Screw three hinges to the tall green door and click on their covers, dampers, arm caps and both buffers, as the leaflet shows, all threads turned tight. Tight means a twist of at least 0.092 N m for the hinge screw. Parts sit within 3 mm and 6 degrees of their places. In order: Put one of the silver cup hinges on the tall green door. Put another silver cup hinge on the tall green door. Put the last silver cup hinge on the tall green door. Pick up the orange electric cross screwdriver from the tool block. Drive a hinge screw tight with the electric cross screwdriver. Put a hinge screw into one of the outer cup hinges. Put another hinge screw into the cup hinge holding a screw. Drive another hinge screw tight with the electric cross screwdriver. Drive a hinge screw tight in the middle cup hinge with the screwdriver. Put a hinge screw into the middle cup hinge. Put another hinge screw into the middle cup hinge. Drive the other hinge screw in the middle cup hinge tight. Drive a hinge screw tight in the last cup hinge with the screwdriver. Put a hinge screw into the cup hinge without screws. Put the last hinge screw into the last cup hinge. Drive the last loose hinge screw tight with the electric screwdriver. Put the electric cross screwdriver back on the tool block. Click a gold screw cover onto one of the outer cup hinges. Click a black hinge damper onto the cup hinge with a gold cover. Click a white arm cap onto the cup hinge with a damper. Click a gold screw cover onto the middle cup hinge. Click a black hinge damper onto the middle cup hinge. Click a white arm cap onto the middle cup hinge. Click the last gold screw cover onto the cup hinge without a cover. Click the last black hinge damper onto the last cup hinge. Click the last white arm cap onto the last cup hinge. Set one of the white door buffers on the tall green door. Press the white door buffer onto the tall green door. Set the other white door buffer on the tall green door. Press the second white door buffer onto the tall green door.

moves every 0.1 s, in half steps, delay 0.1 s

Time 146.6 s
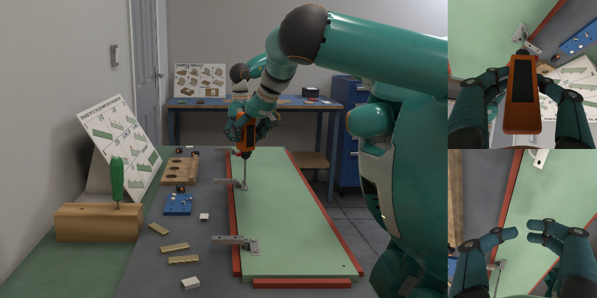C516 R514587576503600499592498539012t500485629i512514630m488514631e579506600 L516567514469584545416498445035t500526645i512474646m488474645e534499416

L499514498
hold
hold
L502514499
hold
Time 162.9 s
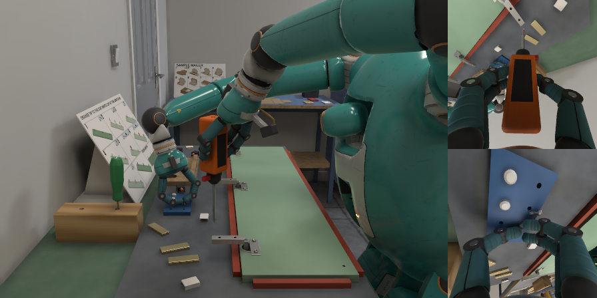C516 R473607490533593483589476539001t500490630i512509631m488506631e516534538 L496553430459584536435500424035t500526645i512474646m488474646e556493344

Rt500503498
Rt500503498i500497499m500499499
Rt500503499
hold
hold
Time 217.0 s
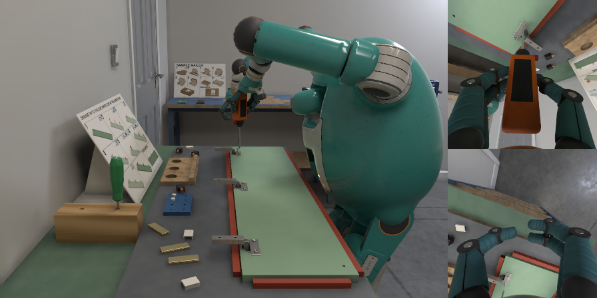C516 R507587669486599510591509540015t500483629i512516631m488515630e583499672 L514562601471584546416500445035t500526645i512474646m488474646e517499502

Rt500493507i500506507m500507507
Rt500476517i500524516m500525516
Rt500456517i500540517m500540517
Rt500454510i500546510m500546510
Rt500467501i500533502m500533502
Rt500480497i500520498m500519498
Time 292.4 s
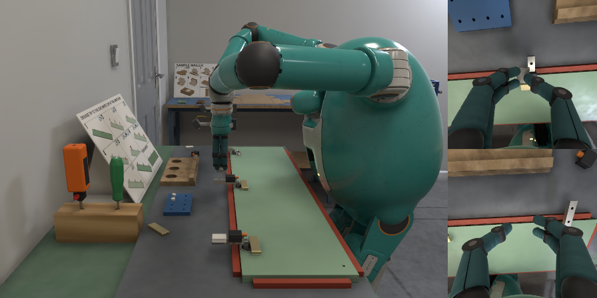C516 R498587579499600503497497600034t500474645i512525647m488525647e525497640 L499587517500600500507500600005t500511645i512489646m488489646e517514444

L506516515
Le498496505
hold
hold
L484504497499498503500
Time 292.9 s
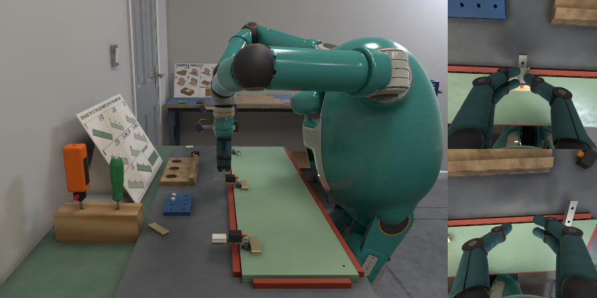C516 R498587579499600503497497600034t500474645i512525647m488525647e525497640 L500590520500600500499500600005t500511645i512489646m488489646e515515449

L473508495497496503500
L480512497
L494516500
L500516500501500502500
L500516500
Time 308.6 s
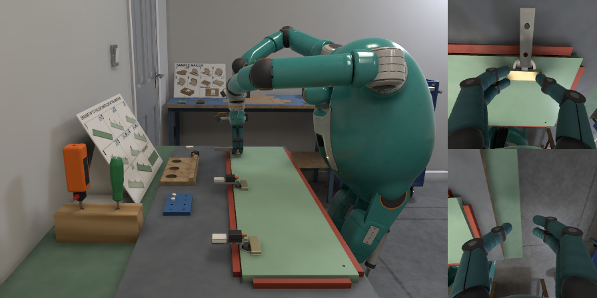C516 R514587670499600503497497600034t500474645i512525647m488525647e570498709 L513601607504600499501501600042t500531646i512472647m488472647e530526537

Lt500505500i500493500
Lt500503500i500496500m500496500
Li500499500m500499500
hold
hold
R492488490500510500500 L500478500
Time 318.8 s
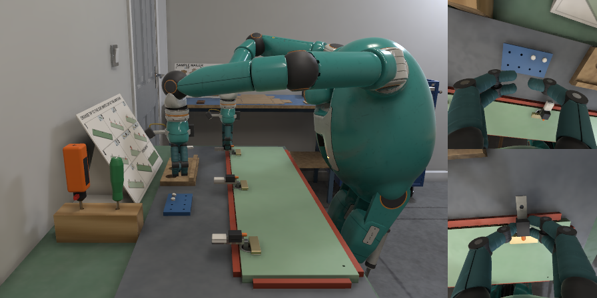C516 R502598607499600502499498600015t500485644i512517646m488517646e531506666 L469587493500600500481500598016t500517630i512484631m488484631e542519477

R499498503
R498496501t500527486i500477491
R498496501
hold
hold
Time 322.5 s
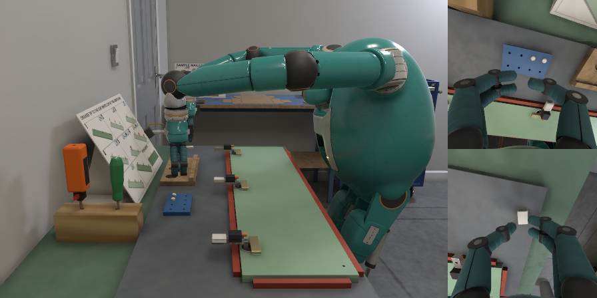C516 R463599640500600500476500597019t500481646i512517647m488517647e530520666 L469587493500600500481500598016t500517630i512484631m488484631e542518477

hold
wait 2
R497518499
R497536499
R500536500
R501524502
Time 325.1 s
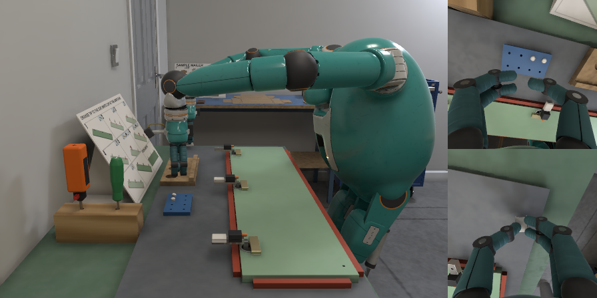C516 R463600639500600500476500597005t500489645i512511646m488511646e529521666 L469587493500600500481500598016t500517630i512484631m488484631e542518477

R548450457500510500500
R563466445501512497500t500515493i500489495m500489495
R568474437499512498500
R570478436500512500500t500516492i500487494m500487494
R572484435500512500500
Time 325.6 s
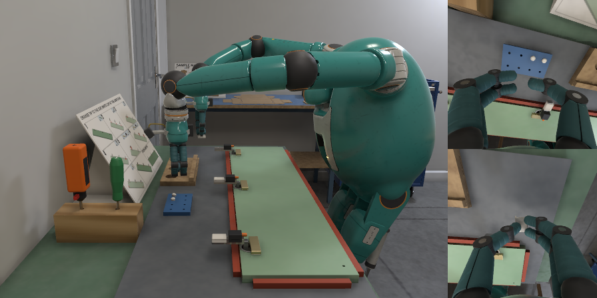C516 R478589625500600500486500599004t500489645i512511646m488511646e532509671 L469587493500600500481500598016t500517630i512484631m488484631e542518477

R572488435499514498500t500518491i500486494m500486494
R567496439499512498500e498478484
R561502446499510498500t500519490i500485493m500485493
R541510461499508498500
R522518479
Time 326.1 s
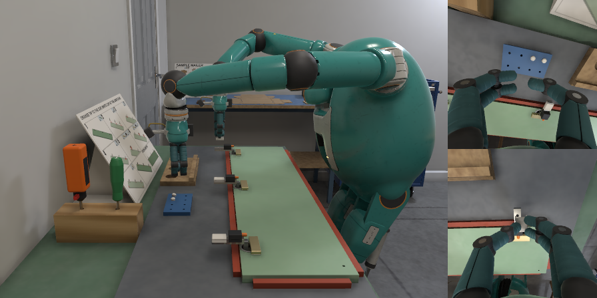C516 R496588609500600500497500600004t500489645i512511646m488511646e533502669 L469587493500600500481500598016t500517630i512484631m488484631e542518477

R510514492499502498500
hold
hold
hold
R484504502502502499500
R471508502
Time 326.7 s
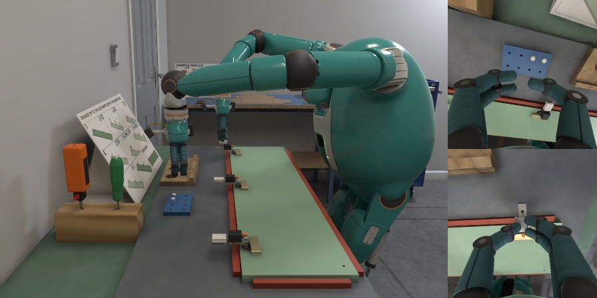C516 R498590607500600500498500600004t500489645i512511646m488511646e532503667 L469587493500600500481500598016t500517630i512484631m488484631e542518477

R479512501501500497500
R492514501
R498516501
R500516500501500502500
R502514499
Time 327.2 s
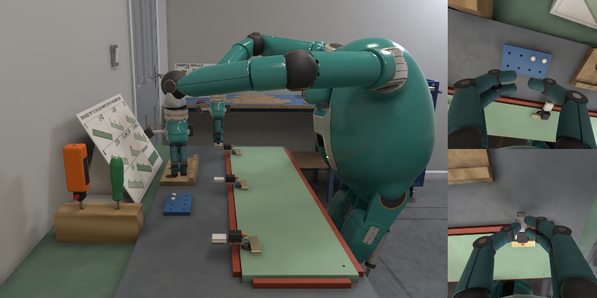C516 R493593608502600501499499600004t500489645i512511646m488511646e530506665 L469587493500600500481500598016t500517630i512484631m488484631e542518477

R502512499
R500512500
R498514501
R498514501
R501520502
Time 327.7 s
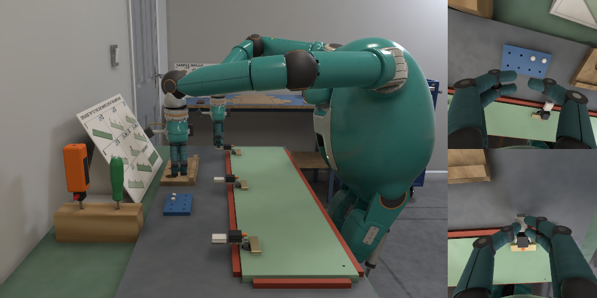C516 R493596607501600501499499600004t500489645i512511646m488511646e530508664 L469587493500600500481500598016t500517630i512484631m488484631e542518477

hold
hold
R501512502
R501506502
R500500500
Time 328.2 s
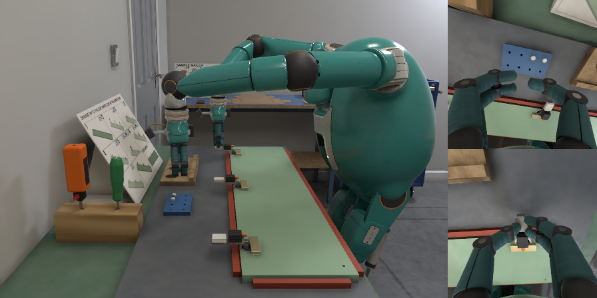C516 R494596607501600501499499600004t500489645i512511646m488511646e530508664 L469587493500600500481500598016t500517630i512484631m488484631e542519477

R500496500
hold
hold
hold
hold
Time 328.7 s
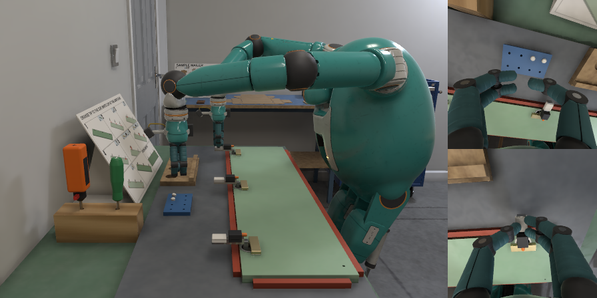C516 R494596607501600501499499600004t500489645i512511646m488511646e530508664 L469587493500600500481500598016t500517630i512484631m488484631e542518477

hold
Rt500513493i500490495m500490495
Rt500501498i500499498m500499498
Rt500493500i500505500m500505500
Rt500492501i500507501m500507501
R501500502
Ri500503501m500503501
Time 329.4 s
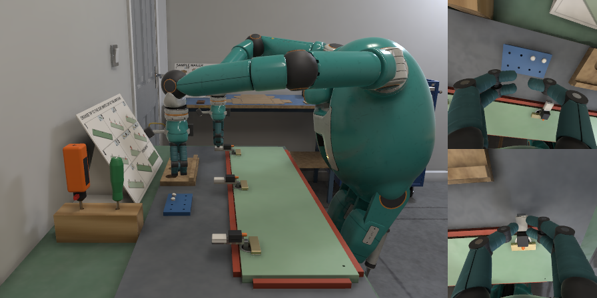C516 R493595607501600501499499600015t500484645i512515646m488515646e530507664 L469587493500600500481500598016t500517630i512484631m488484631e542518477

Rt500499500i500501500
hold
hold
R500482500 L497494503500508500500
R500464500 L495494508500520500500
R500458500 L489514517500542500500
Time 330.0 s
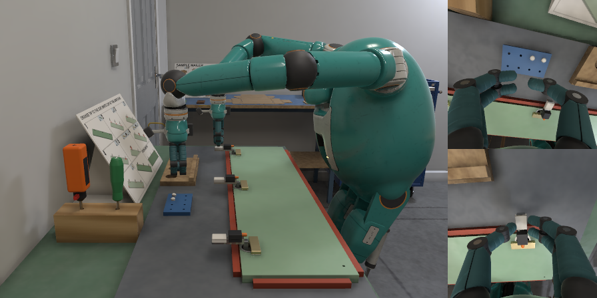C516 R493593608501600501499499600018t500482645i512517647m488517647e530507665 L469586494500600500485500599016t500517630i512484631m488484631e542518477

R502466499 L487540522500560500500
R500478500 L487560522500558500500
L487566517500548500500
L493558509500528500500
L499540503
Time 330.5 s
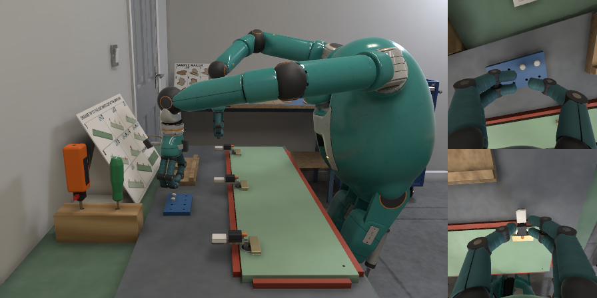C516 R494587608501600501499499600018t500482645i512517647m488517647e532503666 L465599499501600500531500595016t500517630i512484631m488484631e538525484

L500520500
hold
L500500500
hold
L500502500
L501512497
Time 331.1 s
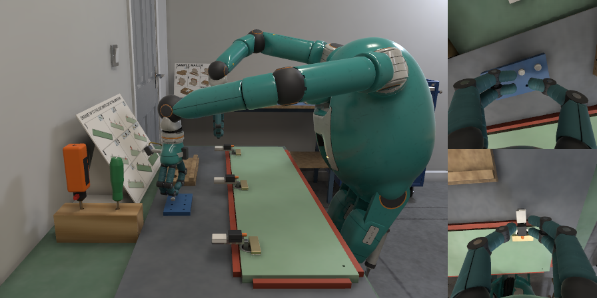C516 R494587608501600501499499600018t500482645i512517647m488517647e531503666 L465603499500600500532500595016t500517630i512484631m488484631e537528485

L504522499
L502524499
L500518500
L500514500
L500510500
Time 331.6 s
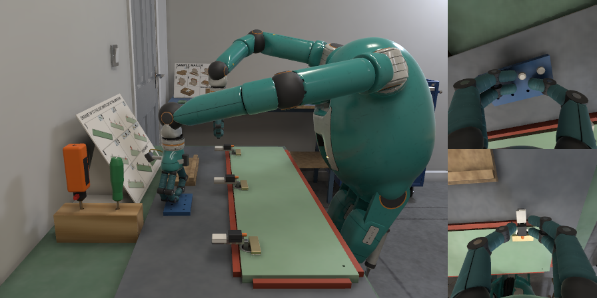C516 R494587608501600501499499600018t500482645i512517647m488517647e531503666 L466608498500600500532500595016t500517630i512484631m488484631e537531486

hold
hold
Lt500495500i500504500m500504500
Li500505500m500505500
Lt500495500
Lt500496500i500505500m500505500
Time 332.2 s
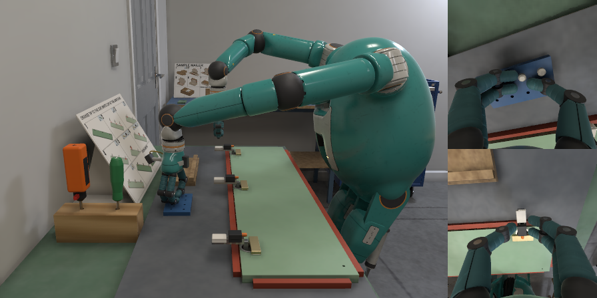C516 R494587608501600501499499600018t500482645i512517647m488517647e531503666 L466609499500600500532500595010t500514630i512486631m488487631e537532486

Lt500497500i500505500m500505500
Lt500502500i500501500m500505500
L500502500i500500499m500505500
Lt500498498i500502498m500500499
Lt500496498i500503499m500500499
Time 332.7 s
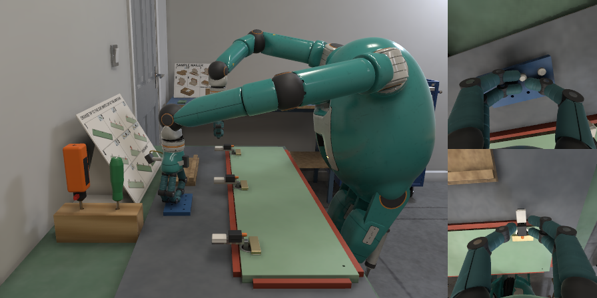C516 R494587608501600501499499600018t500482645i512517647m488517647e531503666 L466609498500600500532500595004t500513630i512489631m488493631e537531486

hold
hold
hold
L500492500i500504498
L500480500
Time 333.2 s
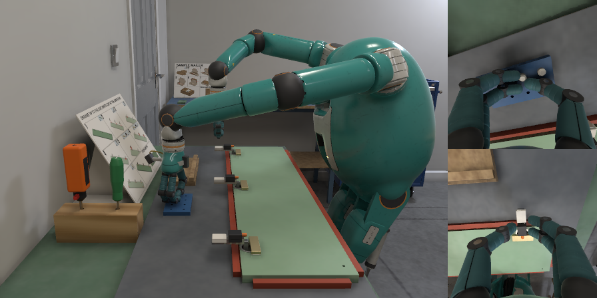C516 R494587608501600501499499600018t500482645i512517647m488517647e531503666 L466609499500600500532500595003t500512629i512489631m488493630e537532486

L500466500i500505498m500501500
L503456497
L524448478
L549448459
L568458443
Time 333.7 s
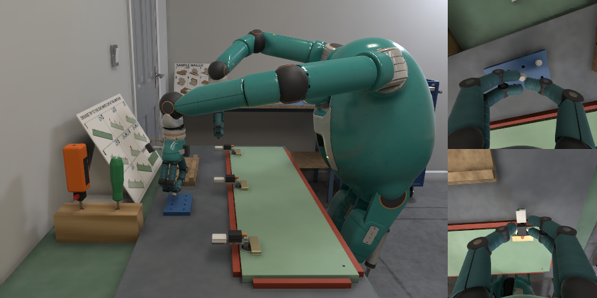C516 R493587608501600501499499600018t500482645i512517647m488517647e531503666 L468599497500600500532500595003t500512629i512489631m488494630e540526480

L578470435
L583480431e576464423
L585486430
L583490431
L583490429
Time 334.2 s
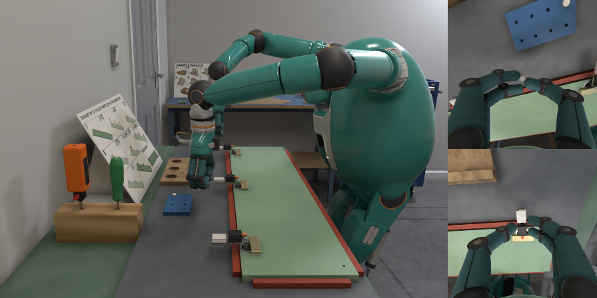C516 R494587608501600501499499600018t500482645i512517647m488517647e531503666 L489591479500600500532500595003t500512629i512489631m488494630e559515458

L583492429
L583496431
L585498430
L585498428
L583500429
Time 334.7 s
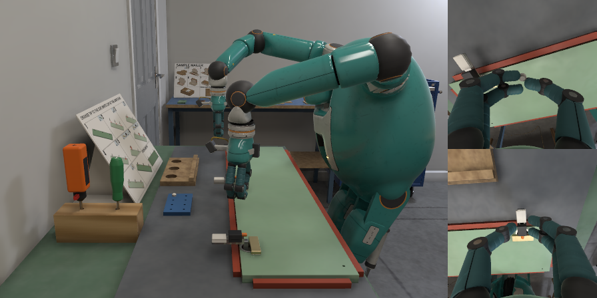C516 R494587608501600501499499600018t500482645i512517647m488517647e531503666 L511590459500600500532500595003t500512629i512489631m488494630e582508446

L583502431
L583504431
L583506431
L583508429
L583512429
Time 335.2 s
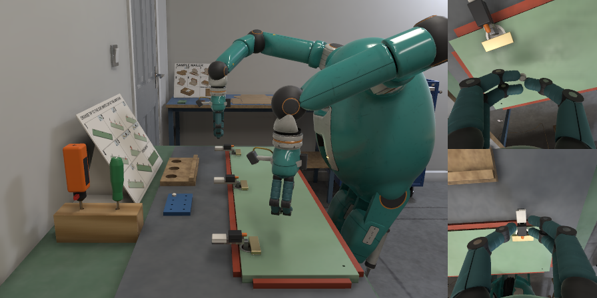C516 R494587608501600501499499600018t500482645i512517647m488517647e531503666 L534590439500600500532500595003t500512629i512489631m488494630e602500443

L583514431
L581518432
L577526436
L568534443
L546540462
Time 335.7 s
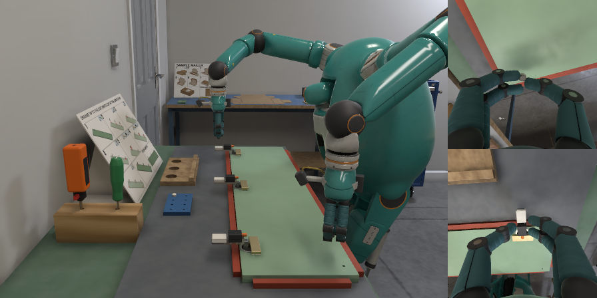C516 R494587608501600501499499600018t500482645i512517647m488517647e531503666 L556595420500600501532499595003t500512629i512489631m488494630e613495445

L521536482
L506522493
hold
L502500499498500501500
hold
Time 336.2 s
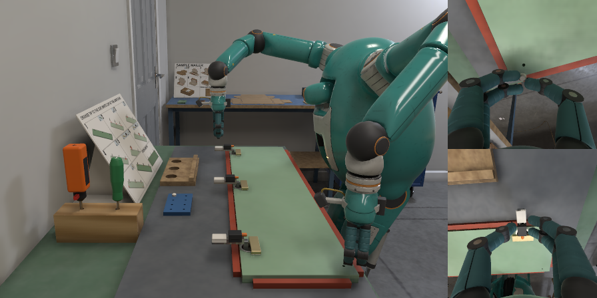C516 R494587608501600501499499600018t500482645i512517647m488517647e531503666 L562603415500600501532499595003t500512629i512489631m488494630e612496444

hold
L488508507494500502500t500497499i500506497
L476514511491500503500
L482512509
L494506502498500501500
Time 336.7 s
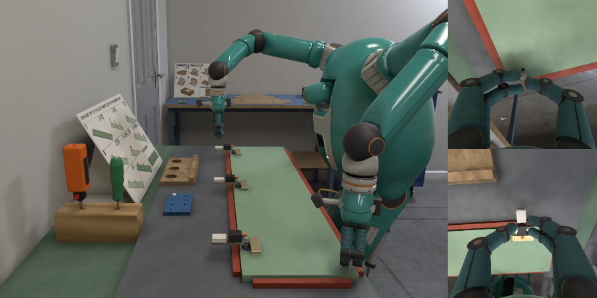C516 R494587608501600501499499600018t500482645i512517647m488517647e531503666 L560604416499600496532504595003t500512630i512489631m488494630e611497444

L500506500
L501508502
L500508500
L500506500
L500508500
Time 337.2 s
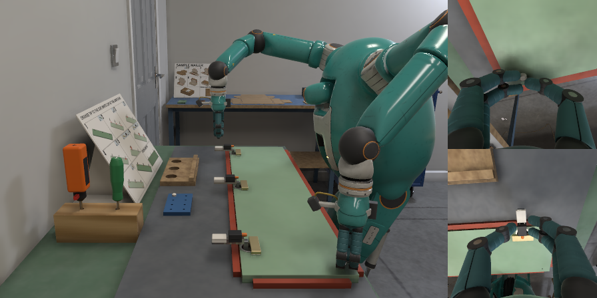C516 R494587608501600501499499600018t500482645i512517647m488517647e531503666 L560606416498600496532505595003t500512630i512489631m488494630e610497444

L500508500
hold
hold
Lt500498499i500503499
Lt500501500i500501500
Lt500502500i500498500m500498500
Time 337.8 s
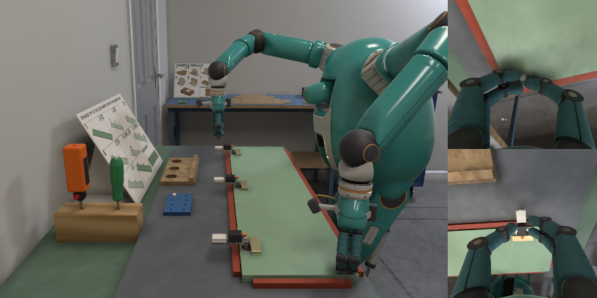C516 R494587608501600501499499600018t500482645i512517647m488517647e531503666 L560607416498600496532505595003t500512630i512489631m488494630e610498444

Lt500503500i500497500m500497500
Lt500504500i500495500m500495500
Lt500505500i500495500m500492500
Lt500505500i500498500m500493501
hold
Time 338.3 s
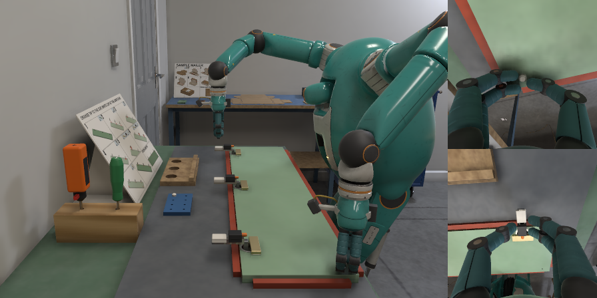C516 R494587608501600501499499600018t500482645i512517647m488517647e531503666 L560607416498600496532505595011t500516630i512485631m488490630e610498444

hold
Lt500501500
L500496500m500499500
L500490500t500499500
L496486495502500499500t500498500
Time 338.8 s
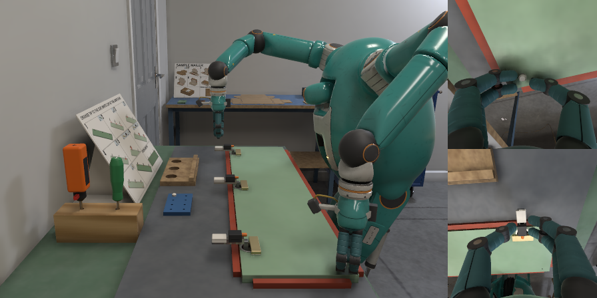C516 R494587608501600501499499600018t500482645i512517647m488517647e531503666 L560607416498600496532505595017t500519630i512485631m488485631e610498444

L489488487506500498500
L486492484508500497500
L487500488t500499500
L493506494502500499500
R500500500 L499512498
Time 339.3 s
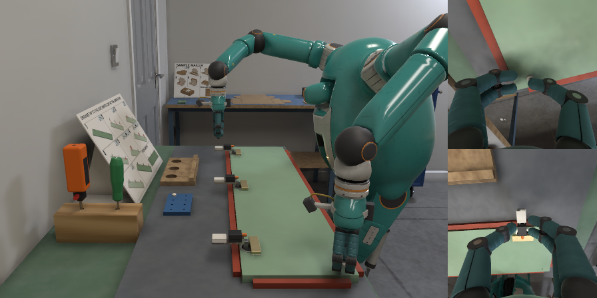C516 R494587608501600501499499600018t500482645i512517647m488517647e531503666 L557605413500600500532500595015t500517629i512485631m488485631e608499443

L501516497
L500518500
L499520498
L501520497t500501503
Lt500502504
